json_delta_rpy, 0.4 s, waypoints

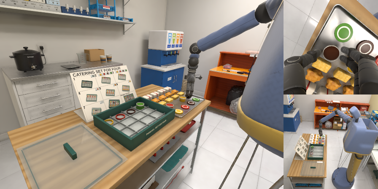R 640 -674 42, 0 0 -100, -53 85 0, 60, tips 0 -42 176, 15 40 178, -15 40 178. Base. Camera 132 407 471, 65 -66 -37, -71 -71 3

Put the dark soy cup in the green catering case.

{"arm": {"position": {"x": -0.3, "y": -0.1, "z": 0.0}, "rotation": {"roll": 0.0, "pitch": -0.1, "yaw": 0.0}, "grip": 0.30, "thumb": {"thumb_x": 0.0, "thumb_y": 7.7, "thumb_z": 0.1}, "index": {"index_x": 0.0, "index_y": -7.5, "index_z": 0.1}, "middle": {"middle_x": 0.0, "middle_y": -7.5, "middle_z": 0.0}}}
